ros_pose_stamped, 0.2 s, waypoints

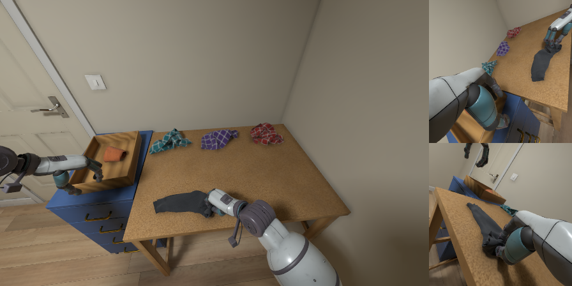R 508 -38 832, 27 20 -94, 75 57 34, 0, tips 23 51 151, 29 72 154, 6 70 153. L 565 430 992, 0 0 -100, -77 64 0, 50, tips 22 -23 153, 30 -93 155, 6 -93 155. Base. Head -6 41. Camera 166 -9 1506, 75 -8 -66, -10 -99 0
right_pose: {position: {x: 0.5085, y: -0.0378, z: 0.8315}, orientation: {x: 0.436, y: 0.884, z: 0.153, w: 0.078}}
right_gripper: {position: 0.0000}
right_thumb: {thumb_x: 0.0229, thumb_y: 0.0513, thumb_z: 0.1505}
right_index: {index_x: 0.0290, index_y: 0.0724, index_z: 0.1539}
right_middle: {middle_x: 0.0061, middle_y: 0.0701, middle_z: 0.1531}
left_pose: {position: {x: 0.5653, y: 0.4304, z: 0.9918}, orientation: {x: -0.423, y: 0.906, z: 0.002, w: 0.000}}
left_gripper: {position: 0.0497}
left_thumb: {thumb_x: 0.0216, thumb_y: -0.0229, thumb_z: 0.1533}
left_index: {index_x: 0.0300, index_y: -0.0930, index_z: 0.1548}
left_middle: {middle_x: 0.0057, middle_y: -0.0931, middle_z: 0.1545}
base: {forward: 0.0000, left: 0.0000, turn_left: 0.000}
head: {pan: -0.101, tilt: 0.720}

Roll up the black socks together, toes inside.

right_pose: {position: {x: 0.5092, y: -0.0342, z: 0.8429}, orientation: {x: 0.436, y: 0.893, z: 0.102, w: 0.051}}
right_thumb: {thumb_x: 0.0242, thumb_y: 0.0676, thumb_z: 0.1441}
right_index: {index_x: 0.0290, index_y: 0.0564, index_z: 0.1479}
right_middle: {middle_x: 0.0066, middle_y: 0.0648, middle_z: 0.1509}
left_pose: {position: {x: 0.5655, y: 0.4307, z: 0.9917}, orientation: {x: -0.423, y: 0.906, z: 0.002, w: 0.000}}
left_gripper: {position: 0.0494}
left_thumb: {thumb_x: 0.0218, thumb_y: -0.0226, thumb_z: 0.1533}
left_index: {index_x: 0.0299, index_y: -0.0930, index_z: 0.1548}
left_middle: {middle_x: 0.0058, middle_y: -0.0932, middle_z: 0.1545}
base: {forward: -0.0001, left: 0.0000, turn_left: 0.000}
